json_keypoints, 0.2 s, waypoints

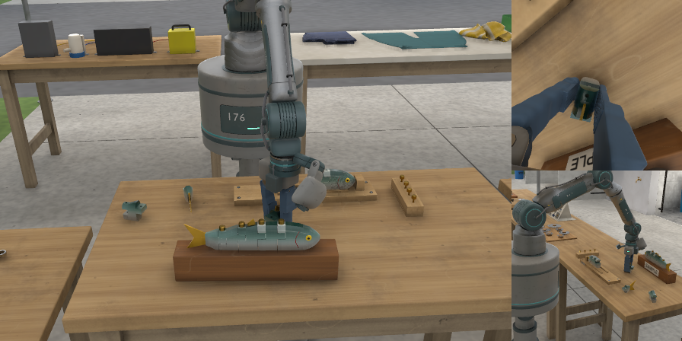R 628 171 23, -1 0 -100, 60 80 -1, 29. Base. Camera 1603 261 631, -89 -14 -44, -14 99 -2
{"arm": {"points": [628.3, 171.5, 142.5, 612.6, 151.5, 22.7, 642.4, 191.0, 22.4]}, "base": [0.0, 0.0, 0.000]}

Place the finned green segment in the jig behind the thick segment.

{"arm": {"points": [626.8, 171.2, 164.7, 613.7, 153.8, 44.8, 639.4, 188.8, 44.7]}, "base": [-0.1, 0.7, 0.000]}
